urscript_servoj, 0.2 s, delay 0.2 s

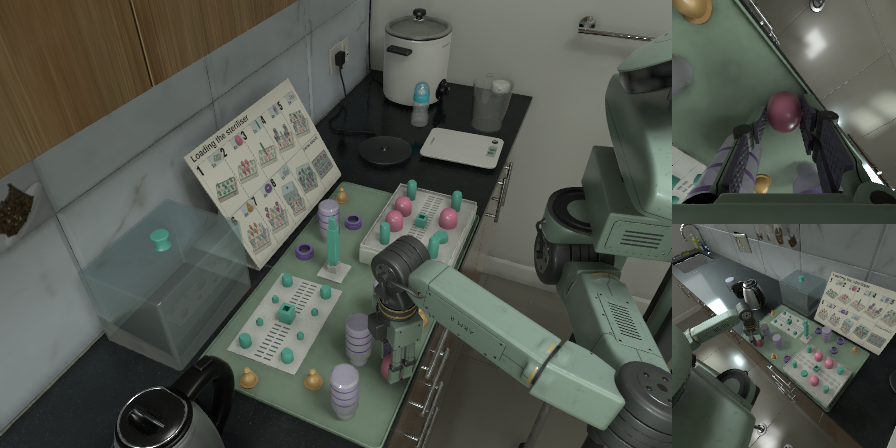R joints -101 99 76 130 74 95 112, 517 201 895, 0 0 -100, -61 79 0, 39. Torso joints 616. Base. Camera 461 786 1701, 20 -75 -64, -97 -24 -2
servoj([-1.7632, 1.7245, 1.3187, 2.2648, 1.2893, 1.6595, 1.9516])
rq_move(173)
set_torso([0.616])
set_base([0.000, 0.000, 0.0000])

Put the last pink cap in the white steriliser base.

servoj([-1.7513, 1.7762, 1.2164, 2.2360, 1.1866, 1.7098, 1.9364])
rq_move(181)
set_base([0.000, 0.000, 0.0001])
